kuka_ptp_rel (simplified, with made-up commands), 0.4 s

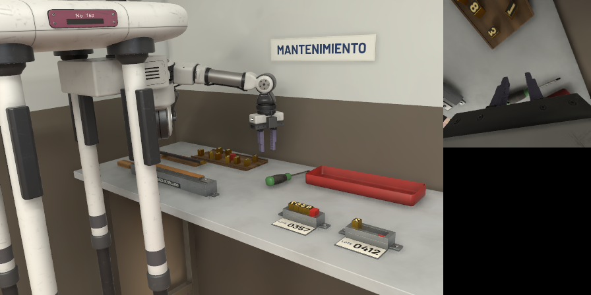R joints -55 107 93 114 75 81 -129, 685 -20 96, -1 0 -100, 95 -32 -1, 34. Torso joints 636. Base. Camera -375 -974 476, 64 72 -25, 74 -67 -5

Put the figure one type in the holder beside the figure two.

PTP_REL {A1 -4.83, A2 -0.59, A3 3.50, A4 -9.32, A5 0.34, A6 -0.63, A7 -13.26}
